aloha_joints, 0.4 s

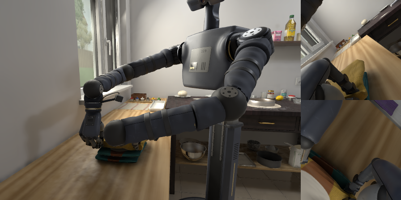R joints 71 14 -86 60 74 -73 -5, 583 -69 915, -31 -39 -87, 54 68 -50, 1, tips 15 35 125, 21 50 126, 8 51 126, -12 47 122, -28 49 109. L joints 54 18 -67 53 122 -91 -104, 466 25 920, -31 -39 -87, 54 68 -50, 3, tips 15 -35 125, 21 -52 126, 7 -54 127, -13 -49 123, -28 -49 109. Torso joints 800. Base. Camera 746 586 1206, -51 -84 -17, -86 52 0
[0.937, 0.306, -1.172, 0.923, 2.134, -1.587, -1.818, 0.03, 0.015, -0.035, 0.125, 0.021, -0.052, 0.126, 0.007, -0.054, 0.127, -0.013, -0.049, 0.123, -0.028, -0.049, 0.109, 1.232, 0.240, -1.495, 1.048, 1.300, -1.279, -0.079, 0.01, 0.015, 0.035, 0.125, 0.021, 0.050, 0.126, 0.008, 0.051, 0.126, -0.012, 0.047, 0.122, -0.028, 0.049, 0.109, 0.800, 0.000, 0.000, 0.000]

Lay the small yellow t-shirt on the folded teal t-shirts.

[0.941, 0.287, -1.170, 0.864, 2.129, -1.608, -1.852, 0.00, 0.020, -0.075, 0.104, 0.019, -0.028, 0.115, 0.005, -0.040, 0.119, -0.012, -0.046, 0.122, -0.028, -0.049, 0.109, 1.225, 0.200, -1.493, 0.980, 1.301, -1.267, -0.108, 0.00, 0.020, 0.074, 0.104, 0.018, 0.028, 0.115, 0.005, 0.040, 0.119, -0.012, 0.048, 0.122, -0.028, 0.050, 0.109, 0.800, 0.000, 0.000, 0.000]
